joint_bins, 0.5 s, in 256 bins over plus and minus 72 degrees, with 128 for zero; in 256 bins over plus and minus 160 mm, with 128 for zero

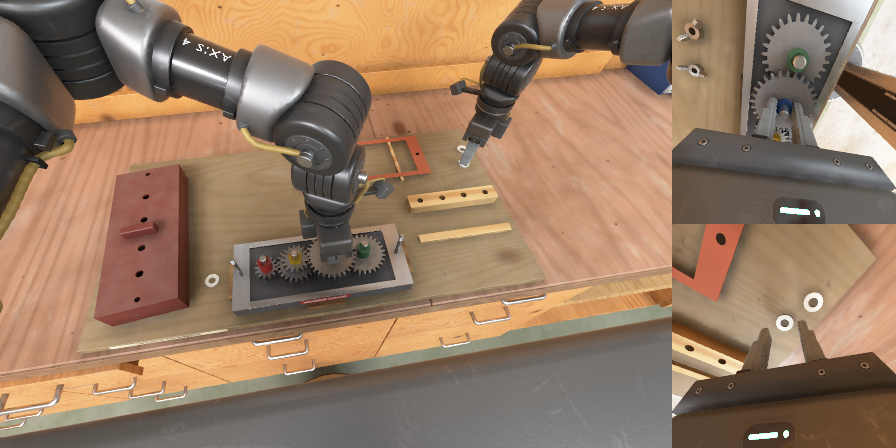R joints 103 38 -126 74 -65 17 -100, 598 -410 53, 0 0 -100, 73 -68 0, 38. L joints 105 -9 -105 110 -69 8 -61, 373 -44 92, 0 0 -100, -100 -1 0, 21. Torso joints 806. Base. Head -9 57. Camera 120 -12 568, 54 -9 -84, -16 -99 0

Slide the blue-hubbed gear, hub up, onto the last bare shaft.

126 128 129 127 128 127 133 88 128 128 128 128 128 128 128 0 128 128 128 128 128 128
